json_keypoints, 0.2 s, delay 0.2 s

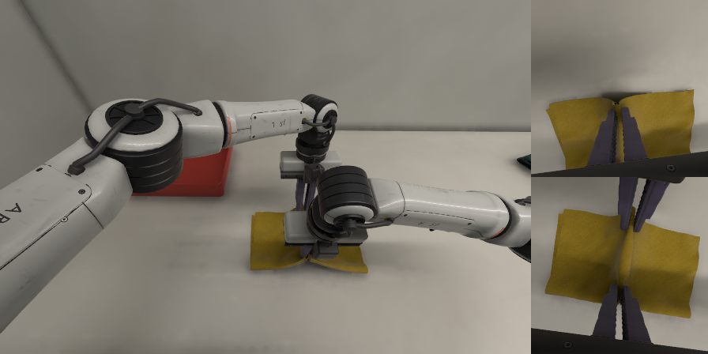R 368 -96 851, 19 0 -98, 0 -100 0, 8. L 484 -98 850, -14 0 -99, 0 -100 0, 10. Base. Head 0 45. Camera 151 0 1304, 71 0 -71, 0 -100 0
{"right": {"points": [344.7, -96.5, 968.3, 368.0, -82.0, 850.7, 368.0, -110.2, 850.6]}, "left": {"points": [500.6, -97.7, 969.3, 484.5, -112.9, 850.4, 484.3, -83.2, 850.4]}, "base": [0.0, 0.0, 0.000], "head": [0.001, 0.786]}

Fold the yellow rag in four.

{"right": {"points": [342.2, -93.6, 1022.6, 365.1, -80.0, 904.9, 365.2, -106.4, 904.8]}, "left": {"points": [498.0, -95.3, 1023.5, 481.5, -108.1, 904.6, 481.4, -82.8, 904.6]}, "base": [-0.2, 0.0, 0.000], "head": [0.000, 0.786]}
